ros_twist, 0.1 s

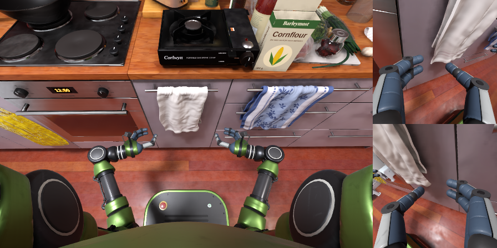R 448 -174 592, 76 53 -37, 48 -85 -22, 43, tips 0 -30 145, 12 31 146, -12 31 146. L 447 178 590, 76 -53 -36, -49 -85 22, 44, tips 0 30 144, 12 -30 146, -12 -31 146. Base. Head 0 60. Camera 97 0 1301, 50 0 -87, 0 -100 0

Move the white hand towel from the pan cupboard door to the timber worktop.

right_twist: {linear: {x: 0.036, y: 0.093, z: -0.094}, angular: {x: 0.11, y: -0.55, z: 0.17}}
right_gripper: {position: 0.041}
right_thumb: {thumb_x: 0.000, thumb_y: -0.119, thumb_z: 0.033}
right_index: {index_x: 0.000, index_y: 0.088, index_z: 0.028}
right_middle: {middle_x: 0.000, middle_y: 0.088, middle_z: 0.028}
left_twist: {linear: {x: 0.026, y: -0.047, z: -0.103}, angular: {x: -0.11, y: -0.55, z: -0.17}}
left_gripper: {position: 0.042}
left_thumb: {thumb_x: 0.000, thumb_y: 0.123, thumb_z: 0.025}
left_index: {index_x: 0.000, index_y: -0.088, index_z: 0.018}
left_middle: {middle_x: 0.000, middle_y: -0.090, middle_z: 0.018}
cmd_vel: {linear: {x: 0.000, y: 0.000}, angular: {z: 0.00}}
head: {pan: 0.00, tilt: 0.00}
